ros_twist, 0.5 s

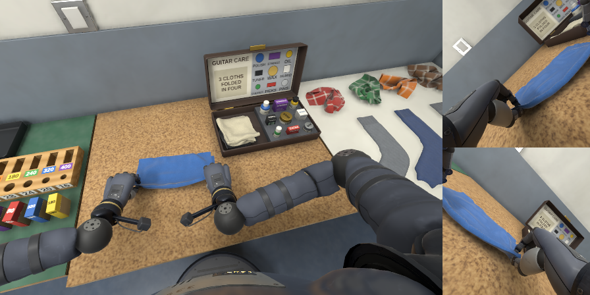R 423 -19 28, 45 -1 -89, 89 13 44, 0, tips 15 41 122, 16 56 124, 7 45 63, -10 43 56, -22 42 51. L 427 227 29, 44 -1 -90, -89 15 -44, 0, tips 16 -41 123, 17 -55 124, 7 -45 63, -10 -43 56, -22 -42 51. Base. Head -8 55. Camera 122 -10 626, 57 -8 -82, -14 -99 0

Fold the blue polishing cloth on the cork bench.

right_twist: {linear: {x: -0.017, y: 0.001, z: -0.004}, angular: {x: 0.00, y: -0.01, z: 0.00}}
right_gripper: {position: 0.000}
right_thumb: {thumb_x: 0.000, thumb_y: 0.000, thumb_z: 0.000}
right_index: {index_x: 0.000, index_y: 0.000, index_z: 0.000}
right_middle: {middle_x: 0.000, middle_y: 0.000, middle_z: 0.000}
right_ring: {ring_x: 0.000, ring_y: 0.000, ring_z: 0.000}
right_little: {little_x: 0.000, little_y: 0.000, little_z: 0.000}
left_twist: {linear: {x: -0.019, y: 0.001, z: -0.004}, angular: {x: 0.00, y: -0.01, z: 0.00}}
left_gripper: {position: 0.000}
left_thumb: {thumb_x: 0.000, thumb_y: 0.000, thumb_z: 0.000}
left_index: {index_x: 0.000, index_y: 0.000, index_z: 0.000}
left_middle: {middle_x: 0.000, middle_y: 0.000, middle_z: 0.000}
left_ring: {ring_x: 0.000, ring_y: 0.000, ring_z: 0.000}
left_little: {little_x: 0.000, little_y: 0.000, little_z: 0.000}
cmd_vel: {linear: {x: 0.000, y: 0.000}, angular: {z: 0.000}}
head: {pan: 0.00, tilt: 0.00}
